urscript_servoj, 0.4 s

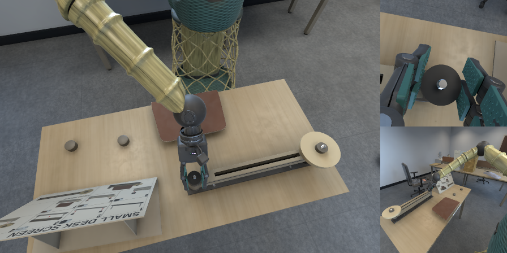R joints 118 27 41 99 69 40 83, 904 -139 879, 58 1 -81, 3 -100 0, 42. Torso joints 585. Base. Camera 1043 -153 1507, -46 2 -89, 7 100 -1
servoj([2.0663, 0.4758, 0.7146, 1.7238, 1.2076, 0.6928, 1.4421])
rq_move(159)
set_torso([0.585])
set_base([0.000, 0.000, 0.0000])

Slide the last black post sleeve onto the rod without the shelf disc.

rq_move(122)
set_base([0.000, 0.000, 0.0001])
